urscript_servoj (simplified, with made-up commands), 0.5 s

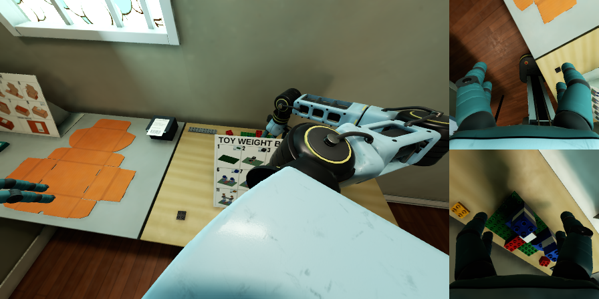R joints 97 132 -114 120 -104 75 95, 196 -534 864, 1 0 -100, 24 97 0, 112, tips 19 -65 131, 19 65 131, -19 65 131, -19 -65 131. L joints 111 42 -94 100 -73 97 -31, 458 152 1099, 0 0 -100, 0 -100 0, 112, tips 19 66 131, 19 -66 131, -19 -66 131, -19 66 131. Torso joints 709. Base. Head -52 54. Camera 97 -59 1400, 36 -46 -81, -79 -62 0
right: servoj([1.6863, 2.2988, -1.9959, 2.0885, -1.8116, 1.3116, 1.6501])
right: rq_move(0)
right: set_thumb([0.019, -0.065, 0.131])
right: set_index([0.019, 0.065, 0.131])
right: set_middle([-0.019, 0.065, 0.131])
right: set_ring([-0.019, -0.065, 0.131])
left: servoj([1.9314, 0.7290, -1.6360, 1.7538, -1.2732, 1.6943, -0.5359])
left: rq_move(0)
left: set_thumb([0.019, 0.066, 0.131])
left: set_index([0.019, -0.066, 0.131])
left: set_middle([-0.019, -0.066, 0.131])
left: set_ring([-0.019, 0.066, 0.131])
set_torso([0.709])
set_base([0.000, 0.000, 0.0000])
set_head([-0.9064, 0.9415])

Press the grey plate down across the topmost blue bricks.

right: servoj([1.7312, 2.1366, -1.9479, 2.0019, -1.7515, 1.3840, 1.6175])
right: rq_move(97)
right: set_thumb([0.019, -0.041, 0.124])
right: set_index([0.019, 0.042, 0.128])
right: set_middle([-0.019, 0.043, 0.128])
right: set_ring([-0.019, -0.043, 0.129])
left: servoj([1.9287, 0.7270, -1.6378, 1.7509, -1.2752, 1.6921, -0.5375])
set_torso([0.710])
set_base([0.000, 0.000, 0.0002])
set_head([-0.9040, 0.9408])
